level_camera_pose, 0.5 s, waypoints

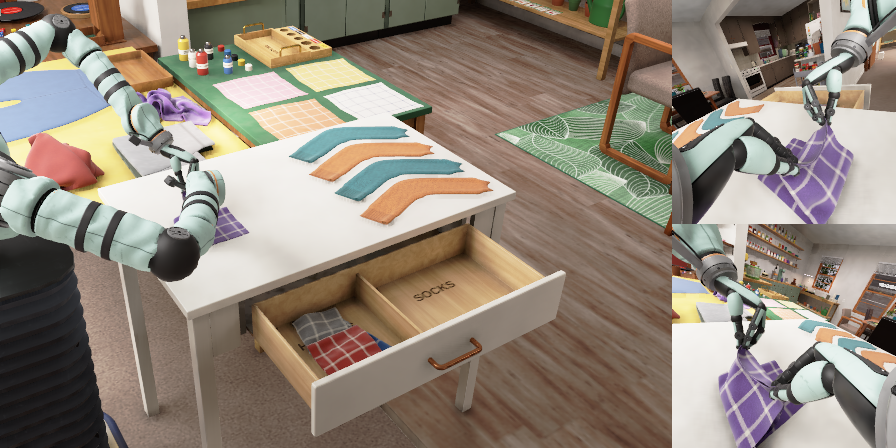R -290 904 1435, -40 86 31, 46 -10 88, 0, tips 12 33 106, 16 41 105, 4 41 107. L -344 904 1520, 11 86 -49, -99 10 -5, 0, tips 12 -32 106, 18 -40 105, 6 -43 107. Base. Camera 1853, 1 55 84, 100 -2 0
R428726609460586531546490588000t500500500i500500500m500500500 L414726630511586451401510495000t500500500i500500500m500500500 B500500500

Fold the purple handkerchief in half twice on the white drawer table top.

R435735614449584521546506588000t502521492i500488496m500493496 L421735635498584446400494495000t503475491i499513494m498509495
